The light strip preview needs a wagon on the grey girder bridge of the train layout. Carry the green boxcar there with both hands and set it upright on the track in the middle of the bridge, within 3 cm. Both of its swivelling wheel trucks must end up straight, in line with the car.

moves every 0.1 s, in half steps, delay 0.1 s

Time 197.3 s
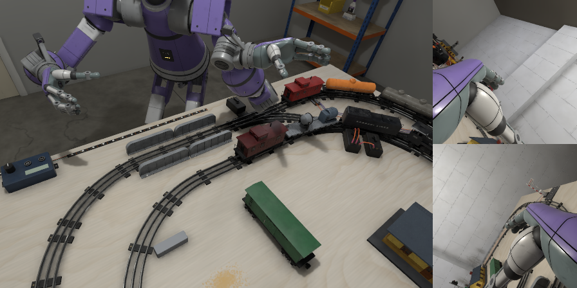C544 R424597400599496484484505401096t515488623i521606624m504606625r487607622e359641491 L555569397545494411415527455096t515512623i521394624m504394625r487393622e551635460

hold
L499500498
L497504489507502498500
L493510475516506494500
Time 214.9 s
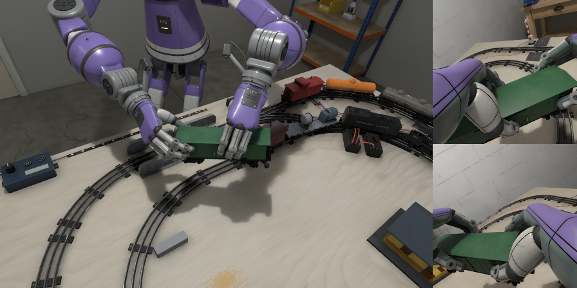C544 R492605366589543489492490401047t515515624i520577625m504575625r487574622e404574451 L512603364478598496517508598047t515485624i521423625m504424625r488425622e558579455

Re501486498
L499498502
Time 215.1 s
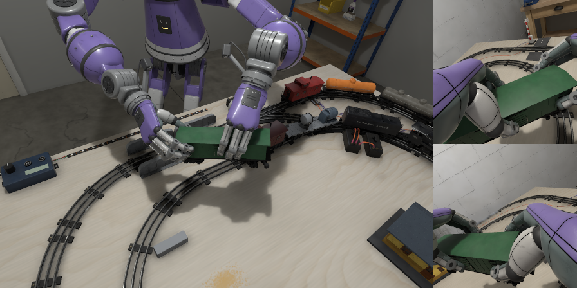C544 R492605366589543489492490401047t515515624i520577625m504575625r487574622e404572451 L512603364478598496517508598047t515485624i521423625m504424625r488425622e558579455

R494500505500498500500 L495500509500498500500
R488506513502494501500 L491504518500494500500
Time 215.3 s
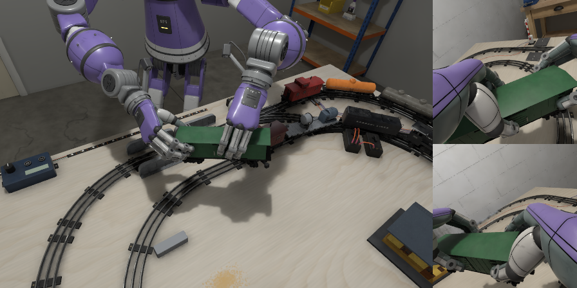C544 R492605366589543489493490401047t515515624i520576625m504575625r487574622e403572451 L512603364478598496517508598047t515485624i521423625m504424625r488425622e558579455

R479506521502490501500 L481506530500490500500
R473510530500488500500e465482500 L476508541500486500500
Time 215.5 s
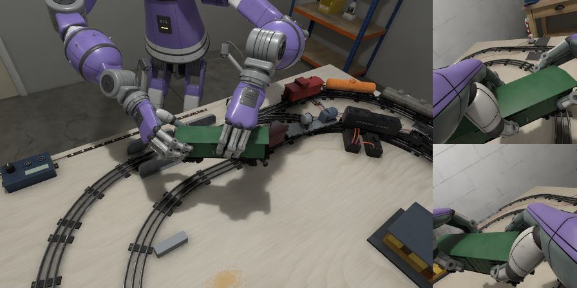C544 R491606367590544491494491401047t515514624i520576625m504575625r487574622e402570451 L511604366478598495516508598047t515485624i521423625m504424625r488425621e559579456

R467514536500484500500e457488504 L469514551500482500500
R463520541502480501500e460480503 L464518560500480500500
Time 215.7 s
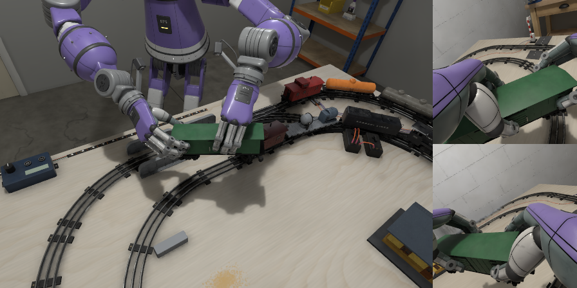C544 R487608372590543496500490400047t515515624i520576625m504575625r487574622e396568451 L508605371479598494509508599047t515485624i521423625m504424625r488425621e562580459

R460522547502474501500i500485497m500492498e465472505 L460520567500478500500
R456526550500472500500e472476504 L457526571502474501500
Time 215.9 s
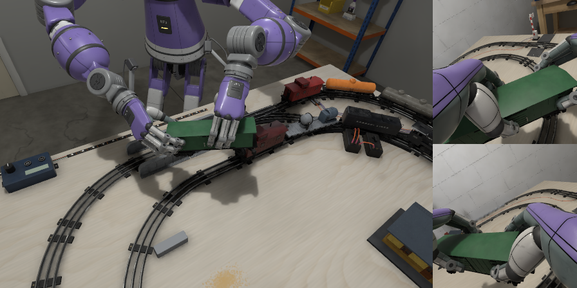C544 R483610376590544504508491401047t515514624i520576625m504575625r487574622e393566452 L504608378479598492501508600047t515485624i521423625m504424625r488425621e563582462

R457530548500472500500e478482504 L454528572502472501500
R460534547500472500500 L454532572502472501500
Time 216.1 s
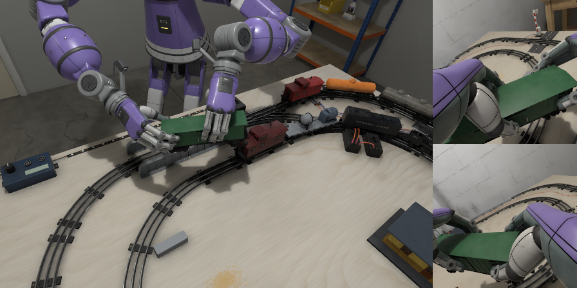C544 R479613382589544513518490402047t515514624i521576625m504575625r487574622e390564452 L499611385480597490491508599047t515485624i521423625m504424625r488425621e563584463

R461536547500470500500 L454534572500470500500
R463536543500468500500 L457536569500470500500
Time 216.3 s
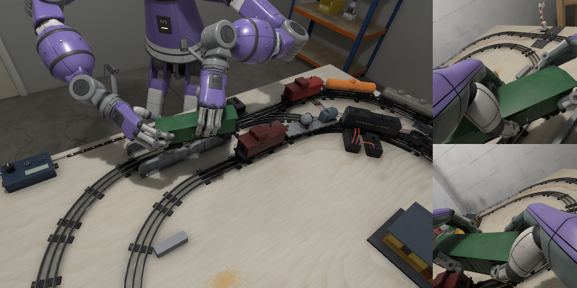C544 R475616386588543519526491404047t515514624i521576625m504575625r487574622e389564452 L495613391481598489483508598047t515485624i521423625m504424625r488425621e562586463

R467538541500468500500 L458538565502470501500
R474538534500472500500 L465536557502472499500
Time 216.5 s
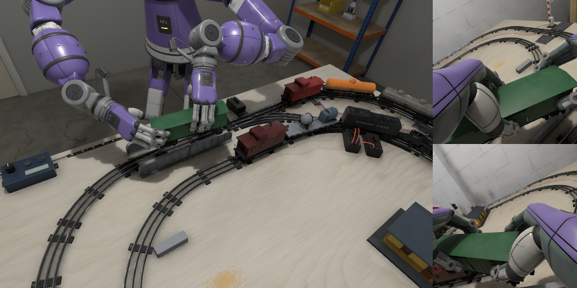C544 R470620393584543532540490409047t515514624i521576625m504575625r487574622e389565453 L490618400482597486469508595047t515485624i521423625m504424625r488425621e556593462

R479536529502476501500 L470532547501476498500
R485528523499480502500 L476528539501480498500
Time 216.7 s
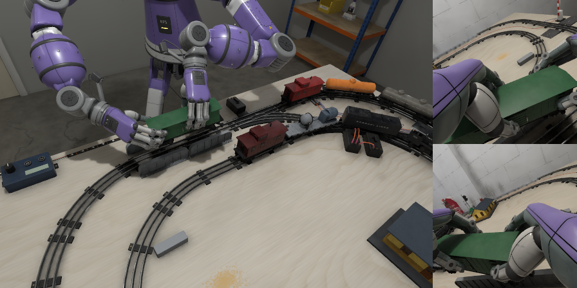C544 R468625396581543540548491413047t515514624i521576625m504575625r487574622e391568453 L486622406484598485460508591047t515485624i521423625m504424625r488425621e552598462

R489522518499484502500 L483522530502484501500
R492518512500488500500 L488516521500488500500
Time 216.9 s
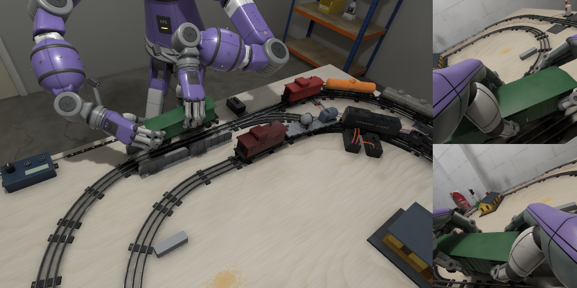C544 R466627399577544546554491417047t515514624i521576625m504575625r487574622e393570453 L484625410485598484453508588047t515485624i521423625m504424625r488425621e548602462

R496512507500492500500 L492510512
hold
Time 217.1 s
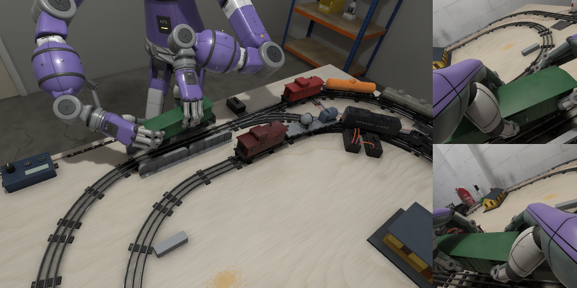C544 R465629400576543549558491419047t515514624i521576625m504575625r487574622e394572453 L483627412486597483450508586047t515485624i521423625m504424625r488425621e547603462

hold
hold
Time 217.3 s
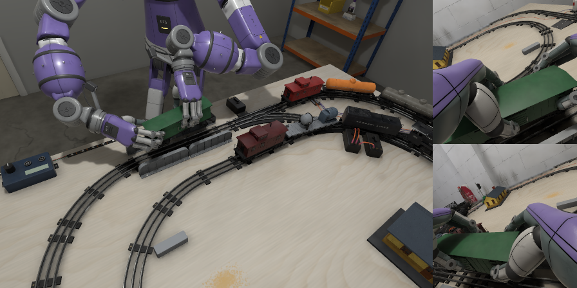C544 R465629400575544549558491419047t515514624i521576625m504575625r487574622e394572453 L482627412486597483450508586047t515485624i521423625m504424625r488425621e547603462

hold
hold
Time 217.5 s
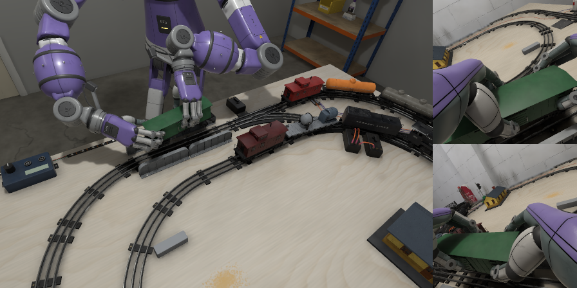C544 R465629400575544549558491419047t515514624i521576625m504575625r487574622e394572453 L482627412486598483450508586047t515485624i521423625m504424625r488425621e547603462

L500498500500498500500m501507499r500503500
hold
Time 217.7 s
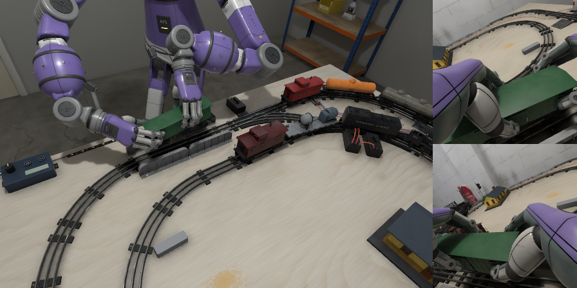C544 R465629400575544549558491419047t515514624i521576625m504575625r487574622e394572453 L482627412486598483450508586047t515485624i521423625m504424625r488425621e547603462

hold
hold
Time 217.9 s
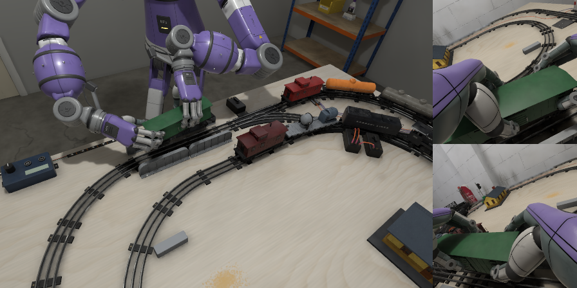C544 R465629400575544549558491419047t515514624i521576625m504575625r487574622e394572453 L482627412486598483449508586047t515485624i521423625m504424625r488424622e546603462

Rt500516498i500492499m500495499r500497499
Rt500501500i500499500m500499500r500499500
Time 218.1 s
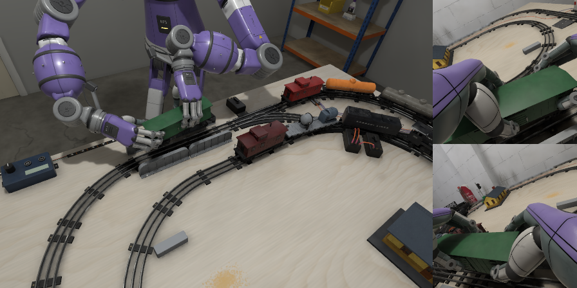C544 R465629400575544549558491419047t515514624i521576625m504575625r487574622e394572453 L482627412486598483449508586047t515485624i521423625m504424625r488424622e546603462

Rt500499500i500501500m500501500r500501500
Rt500499500i500502500m500502500r500502500
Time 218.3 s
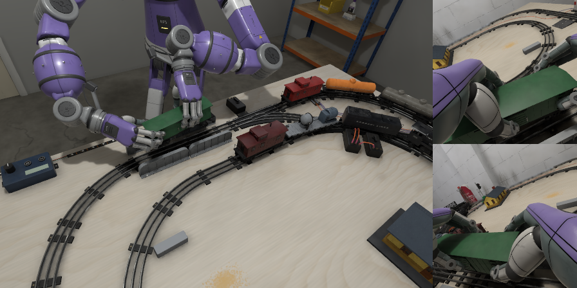C544 R465629400575544549558491419049t515513625i521577625m504576625r487574622e394572453 L482627412486598483449508586047t514485624i521423625m504424625r488424622e546603462

Rt500499500i500502500m500503500r500503500
Rt500498500i500503500m500503500r500503500
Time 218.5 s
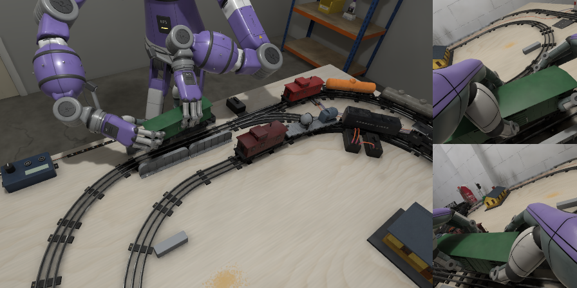C544 R465629400575544549558491419051t515512625i521578625m504577625r487575622e394572453 L482627412486598483449508586047t514485624i521423625m504424625r488424622e546603462

Rt500496500i500504500m500505500r500508500
Rt500498500
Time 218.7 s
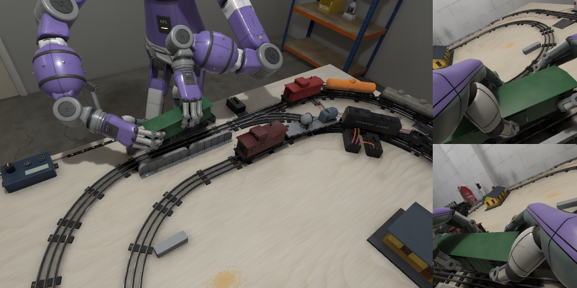C544 R465629400575544549558491419054t515511625i521580625m503579625r487577622e394572453 L482627412486598483449508586047t514485624i521423625m504424625r488424622e546603462

Rt500500499
Rt500501500
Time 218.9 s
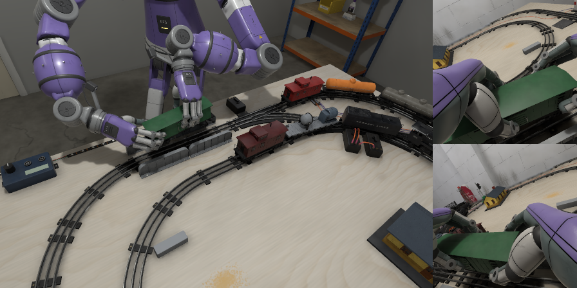C544 R465629400575544549558491419058t515509625i521582625m503582625r487582622e394572453 L482627412486598483449508586047t514485624i521423625m504424625r488424622e546603462

R494500498t500498500i500503500m501504500r500503500
R488502492 L500500500
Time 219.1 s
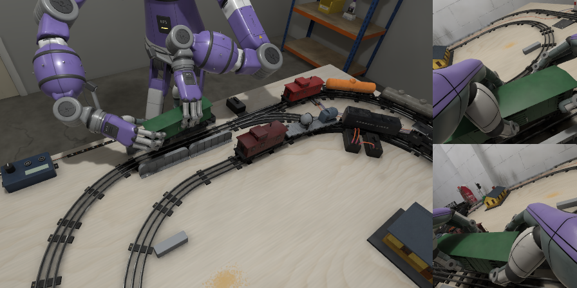C544 R465629400575544549558491419058t515510624i521583625m503582625r487584622e394572453 L482627412486598483449508586047t514485624i521423625m504424625r488424622e546603462

R479506488499502504500 Lt503472494i499515497r500504499
R471510483497504512500m500501500
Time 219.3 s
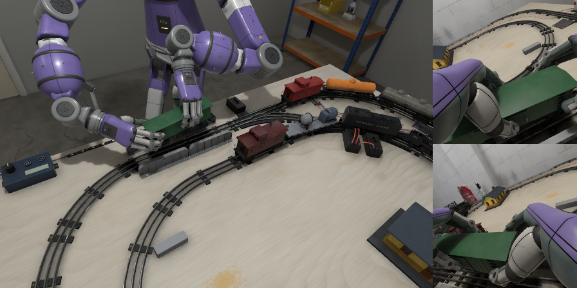C544 R464630399575544549558491419062t515508624i521585625m504586625r487586622e395573453 L482627412486598483449508586047t514485624i521423625m504424625r488424622e546603462

R471508483494508519500 L501500502
R478506490492512527500
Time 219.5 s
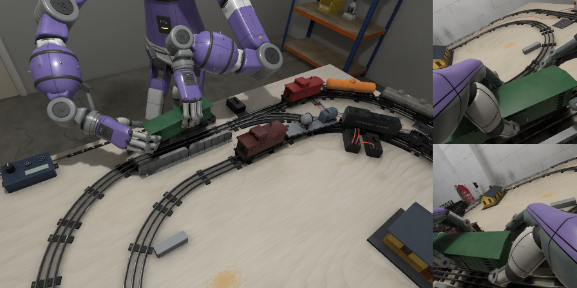C544 R460631397574549547557493418063t515508625i521585625m504586625r487586622e393571453 L482627412486598483449508586047t515485624i521423625m504424625r487425622e547603462

R483506493489514530500t500505500i500495500m500495500r500495500 L499500502499500502500
R487506496489514532500t500511500i500489500m500489500r500489500 L500500500
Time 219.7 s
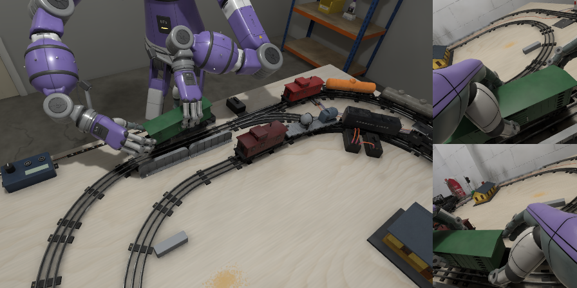C544 R458632396570558542553496416063t515508624i521585625m504586625r487586622e390564452 L483627412486597483449508586047t515485625i521423625m504424625r487425622e547604462

R492506498491514533500t500512500i500488500m500488500r500488500
R494504498491514533500t500511500i500495500m500493500r500495500
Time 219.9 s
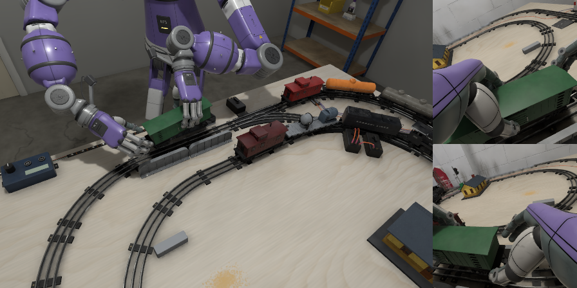C544 R457633396567565537550498414054t515512625i521581625m504581625r487581622e388561452 L482628412485597483449508586047t515485625i521423625m504424625r487425622e547604462

R496506499489514532500t500503500i500495500m500495500r500495500
R498506499489514532500t500503500
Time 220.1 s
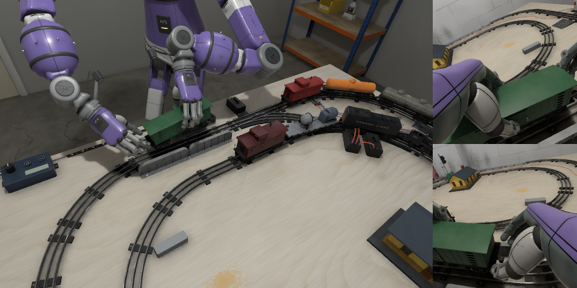C544 R456634395558576530544501410039t515520625i521574625m504574625r487575622e388552452 L483628412485597483449508586047t515485625i521423625m504424625r487425622e547604462

R500508500491514533500m500499500
R504510501491512531500t501510498i500494499m500497499
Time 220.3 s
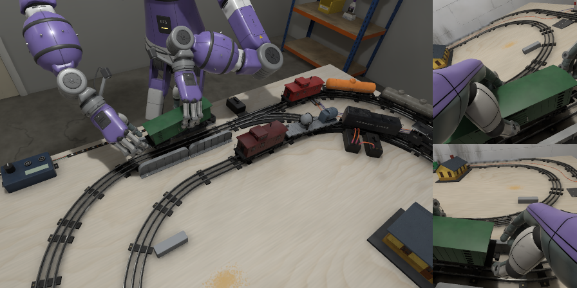C544 R455635395551583524539502408036t515521625i521572625m504572625r487572622e390547452 L482628412485597483449508586047t515485625i521423625m504424625r487425622e547604462

R505514504490510526500t500501500i501500500m500499500
R505514506492508521500i500501500
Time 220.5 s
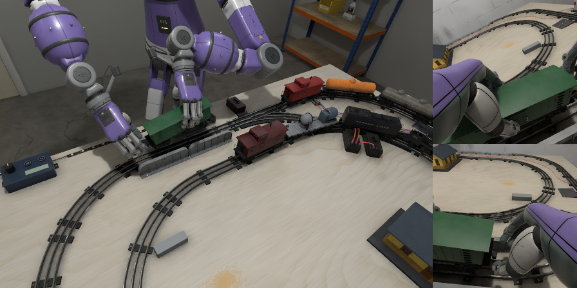C544 R455637395542589519535503406030t515525624i521569625m504571625r487572622e393544452 L483628412485597483449508586047t515485625i521423625m504424625r487425622e547604462

R503512505497506512500
hold
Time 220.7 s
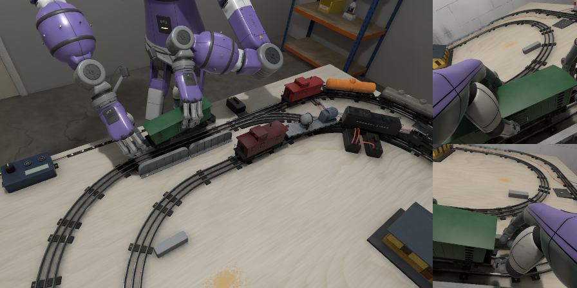C544 R455638395537592515532503405033t515523624i521571625m504571625r487572622e395543451 L483628412485597483449508586047t515485625i521423625m504424625r487425622e547604462

hold
hold
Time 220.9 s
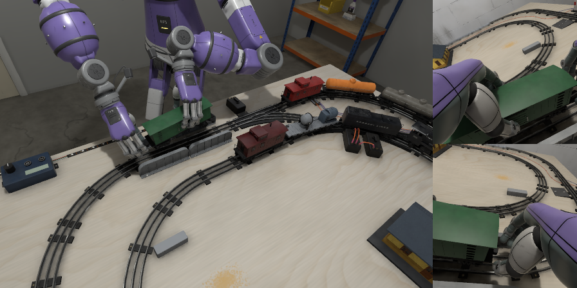C544 R456639395536592515531503405034t515523625i521571625m504571625r487572622e395543451 L483628412485597483449508586047t515485625i521423625m504424625r487425622e547604462

R502502499500498500500t500506500i500495500m500495500r500495500 Lt501472493
R504504499i500490500
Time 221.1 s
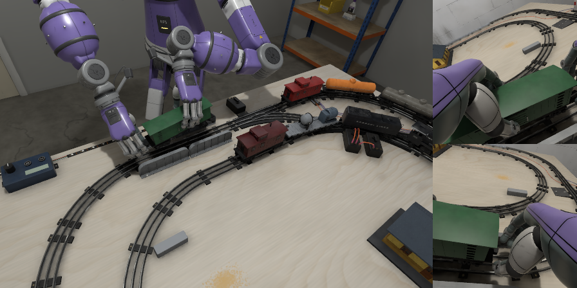C544 R456639395536592515531503405034t515523625i521571625m504571625r487572622e396543451 L483628412485597483449508586047t515485624i521423625m504424625r487425622e547604462

R504504499499498502500i500495500m500495500r500495500
R504502499499498502500t500505500i500495500m500495500r500495500
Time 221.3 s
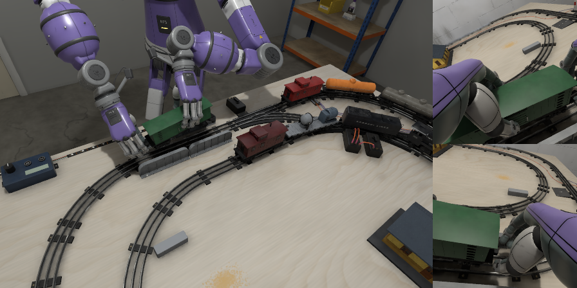C544 R456639395536592515532503405024t515527625i521565625m504567625r487568622e396543451 L483628412485597483449508586046t515485624i521423625m504424625r487425622e547604462

R504502499500498500500t500502500i500499500m500498500r500495500
R502504499500498500500t500506498i500495499m500499499 L499500502
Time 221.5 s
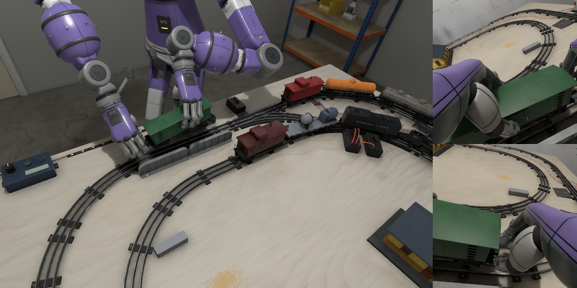C544 R457640395535592516533503406020t515530625i521563625m504564625r487565622e397543451 L483628412485597483449508586046t515485624i521423625m504424625r487425622e547604462

Rt500502500i500498500m500498500
Rt500507498i500496499m500498499
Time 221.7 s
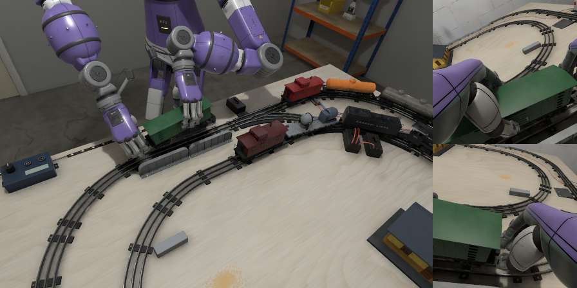C544 R457640395535592516534503406015t515532624i521561625m504564625r487563622e397544451 L482628412485597483449508586046t515485624i521423625m504424625r487425622e547604462

R502498501499500502500t501514496i500493498m500495499 L502500501499502502500
R501496502496500505500t500499500i500501500m500499500 L503504503496502505500
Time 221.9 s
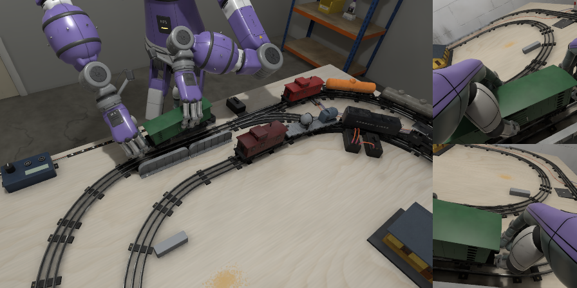C544 R457640395535592516534503406011t515535623i521560625m504562625r487562622e398543451 L482628412485597483450508586046t515485624i521423625m504424625r487425622e547604463

R501494502493500510500t501500500i500499500r500495500 L507508504493500510500
R501492502490502512500t501502500i500496499m499500500 L509510505492500514500t500473494i500515497m500508498e532492526
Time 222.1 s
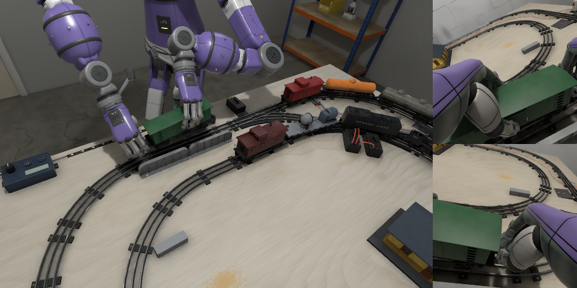C544 R457640395532594514533503406008t515537623i521559625m504561625r487562622e399542451 L483629412483597481450508586046t515485624i521423625m504424625r487425622e550604465

R503492505490502512500i500496499m500499500r500501500 L509510505492502514500e534488526
R503492505493502510500t499495502i500503501m500500501r500503500e501490502 L507510506490502514500e530490525
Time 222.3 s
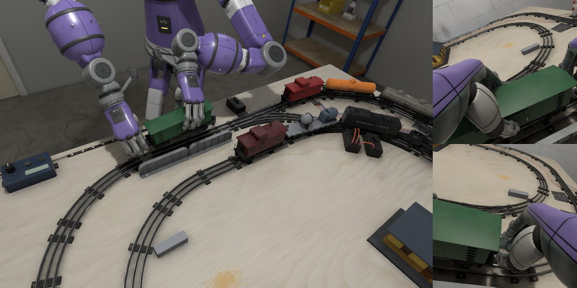C544 R457639395528595510532501405007t516537623i521558624m504561625r487558622e399540451 L484630413477595478450508586047t515485624i521423625m504424625r487425622e553602468

Rt499493502i500505501m500501501 L503506505493502510500
R499500504499500502500t499492501 L501504502
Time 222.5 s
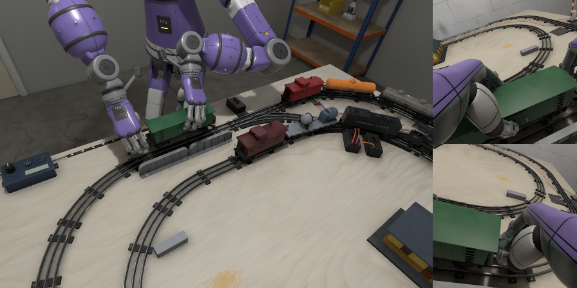C544 R457638395525596508532499405007t515537623i521558625m504561625r487561622e399540451 L484631413474593476450508586046t514485624i521423625m504424625r487424622e555602469

Rt500498500i500502500 L500500500499500502500
hold
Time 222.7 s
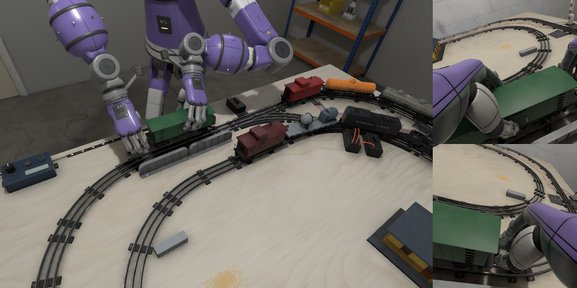C544 R457638396525597508532499405016t514531625i521562625m504562626r487562622e399540451 L484631413472593475450508586046t514485624i521423625m504424625r487424622e556601470

Ri500499500
hold
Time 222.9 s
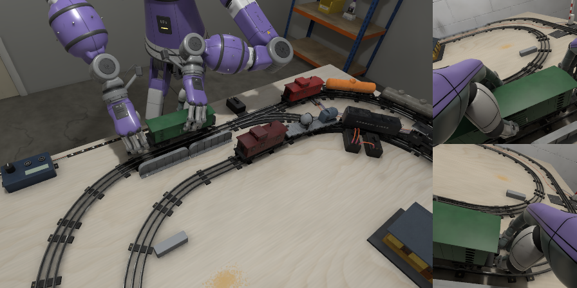C544 R457638396525597508532499405015t515532624i521562625m504562626r487562622e399540451 L484631413471592475450508586046t514485624i521423625m504424625r487424622e556601470

L502500501498500501500
R498498501498502499500
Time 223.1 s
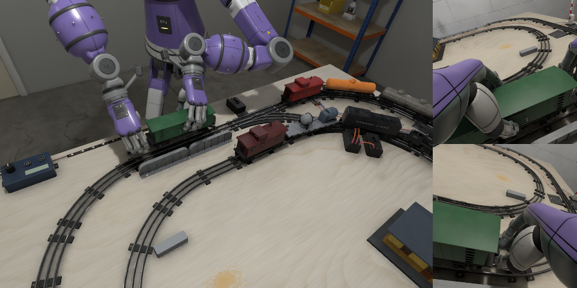C544 R457638396525597508532499405015t515532624i521561625m504562626r487562622e399540451 L484631413471592475450508586046t514485624i521423625m504424625r487424622e557601471

L502500501497500503500
Re487508501
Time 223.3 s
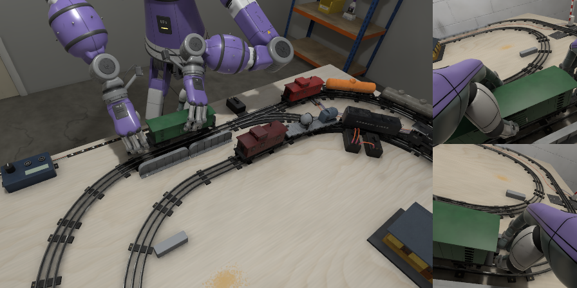C544 R456638396525597507531499405015t515532624i521561625m504562626r487562622e397540452 L484631413471592474450509586046t514485624i521423625m504424625r487424622e557601471

L502502501499500502500t502473494
L502502501499500502500
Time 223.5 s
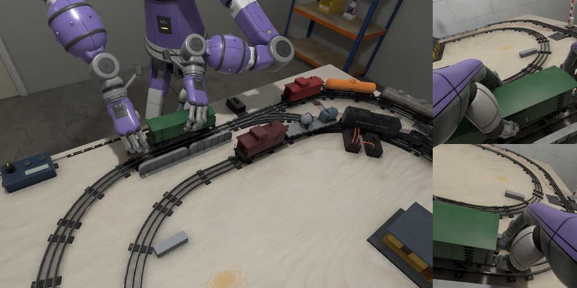C544 R457638396525597507531499405015t515532624i521561625m504562626r487562622e396541452 L484631413470591473450509586046t514485624i521423625m504424625r487424622e558601472

hold
Re485510502 L499500502497500503500
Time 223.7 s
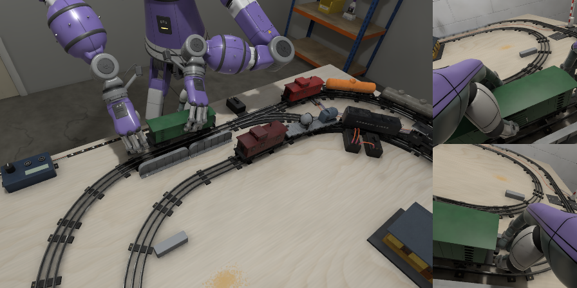C544 R457638396525597507531499405015t515532624i521561625m504562626r487562622e396541452 L484632413469591473450508586046t514485624i521423625m504424625r487424622e558601472

R499498502499500498500 L499502502496500505500
R499498502 L501506502496500505500
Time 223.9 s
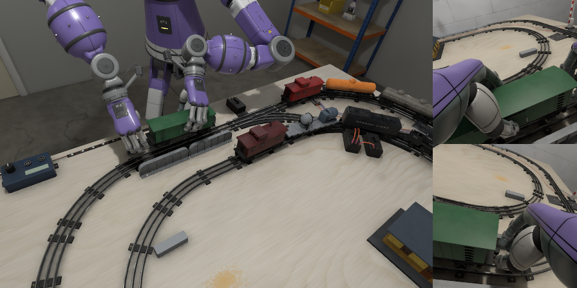C544 R457638396525597507531498405015t515532624i521561625m504562626r487562622e393543452 L484632414468590472450509586046t514485624i521423625m504424625r487424622e559601473

R500496500496500499500 L506508502493500509500
R502494501496500499500 L508510502492500512500
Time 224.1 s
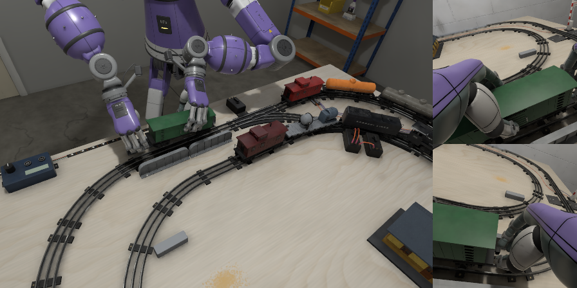C544 R456637396526596506531497405015t515532624i521561625m504562626r487562622e392543452 L484633414466589471450509586046t514485624i521423625m504424625r487424622e560600475

R501494502496500499500 L505510504492500512500
Re482512503 L501508502493500509500
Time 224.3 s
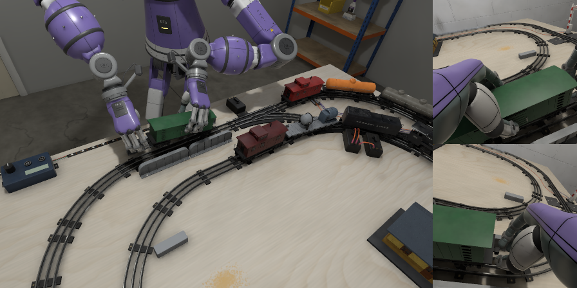C544 R457637396526596504531496405015t515532624i521561625m504562626r487562622e391544452 L485634414462587468449509586046t514485624i521423625m504424625r487424622e562600477

R500498500499498498500 L499504502496500505500
L502504501499500504500
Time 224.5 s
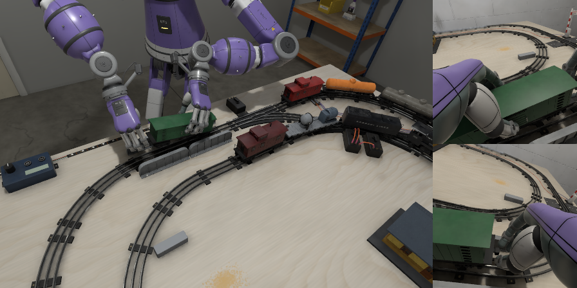C544 R457637396526596504531495405015t515532624i521561625m504562626r487562622e389546453 L485635414459585466449509586046t514485624i521423625m504424625r487424622e563600478

L502500501
hold
